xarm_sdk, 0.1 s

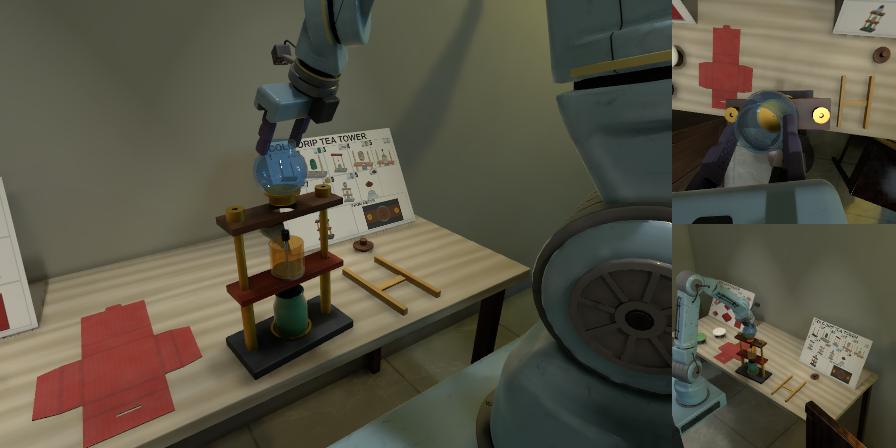R 520 31 360, 47 15 -87, 30 -95 0, 51. Camera -17 282 477, 78 -48 -40, -52 -85 -1
arm.set_servo_cartesian([520.3, 30.5, 359.9, 179.7, -29.8, 17.8])
arm.set_gripper_position(606)

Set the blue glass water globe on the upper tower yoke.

arm.set_servo_cartesian([519.8, 30.4, 354.9, 179.8, -29.9, 17.8])
arm.set_gripper_position(495)
